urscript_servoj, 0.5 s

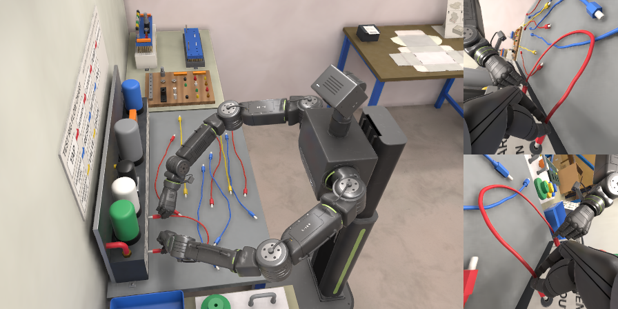R joints 79 20 -99 63 106 -31 -70, 657 -18 65, 48 0 -88, -3 100 -2, 0, tips 12 31 104, 14 47 105, 6 38 52, -8 36 47, -19 35 43. L joints 76 35 -94 66 119 -37 -94, 657 133 64, 51 -4 -86, 9 100 1, 0, tips 11 -31 105, 13 -46 106, 5 -38 52, -9 -36 47, -18 -35 43. Torso joints 712. Base. Camera 572 920 1279, -13 -71 -69, -99 14 4
servoj([1.3841, 0.3510, -1.7329, 1.1025, 1.8465, -0.5480, -1.2184]) # right
rq_move(255) # right
set_thumb([0.012, 0.031, 0.104]) # right
set_index([0.014, 0.047, 0.105]) # right
set_middle([0.006, 0.038, 0.052]) # right
set_ring([-0.008, 0.036, 0.047]) # right
set_little([-0.019, 0.035, 0.043]) # right
servoj([1.3281, 0.6036, -1.6391, 1.1496, 2.0686, -0.6439, -1.6436]) # left
rq_move(255) # left
set_thumb([0.011, -0.031, 0.105]) # left
set_index([0.013, -0.046, 0.106]) # left
set_middle([0.005, -0.038, 0.052]) # left
set_ring([-0.009, -0.036, 0.047]) # left
set_little([-0.018, -0.035, 0.043]) # left
set_torso([0.712])
set_base([0.000, 0.000, 0.0000])

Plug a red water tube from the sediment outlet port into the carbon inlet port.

servoj([1.3625, 0.3164, -1.6926, 1.0183, 1.8787, -0.5824, -1.2913]) # right
rq_move(254) # right
set_thumb([0.013, 0.041, 0.101]) # right
set_index([0.015, 0.039, 0.102]) # right
set_little([-0.018, 0.035, 0.043]) # right
servoj([1.3163, 0.5642, -1.6104, 1.0686, 2.0878, -0.6786, -1.6889]) # left
set_thumb([0.014, -0.045, 0.101]) # left
set_index([0.016, -0.031, 0.101]) # left
set_little([-0.018, -0.034, 0.043]) # left
set_base([0.000, 0.000, -0.0001])
